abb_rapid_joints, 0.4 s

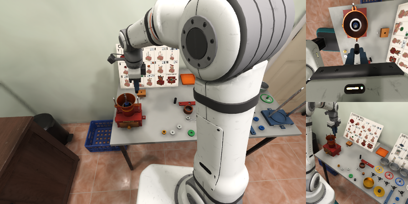R joints -34 16 105 0 59 -64, 460 270 272, 0 0 -100, 99 14 0, 15. Torso joints 485. Base. Camera 0 157 731, 63 5 -78, 8 -100 0
MoveAbsJ [-34.1,15.6,104.9,0.0,59.4,-64.3], vmax, fine, tool0;
g_MoveTo 14.7;
Set_torso [485.1];
Set_base [0.0,0.0,0.0];

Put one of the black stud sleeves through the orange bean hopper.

MoveAbsJ [-34.1,16.1,105.6,0.1,58.2,-64.3], vmax, fine, tool0;
g_MoveTo 7.0;
Set_base [-0.1,0.0,0.0];
